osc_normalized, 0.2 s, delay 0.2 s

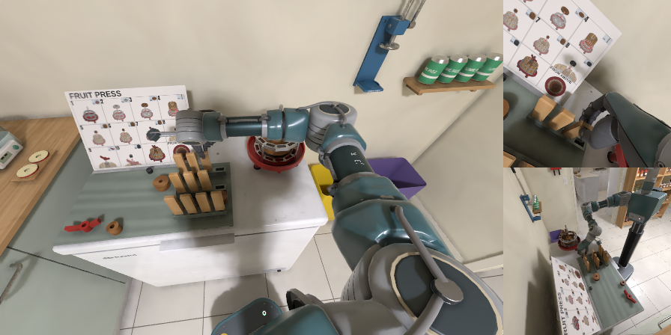R 613 -96 128, 1 -1 -100, 94 -35 1, 7, tips 15 35 124, 24 56 125, 7 57 125, -9 40 62, -20 38 55. Base. Camera 123 -38 613, 56 -29 -77, -46 -89 0

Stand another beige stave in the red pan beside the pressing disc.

[0.004, 0.001, 0.179, 0.000, 0.000, 0.000, 1.00, 0.000, 0.000, 0.000, 0.000, 0.000, 0.000, 0.000, 0.000, 0.000, 0.000, 0.000, 0.000, 0.000, 0.000, 0.000, 0.000, 0.000, 0.000]
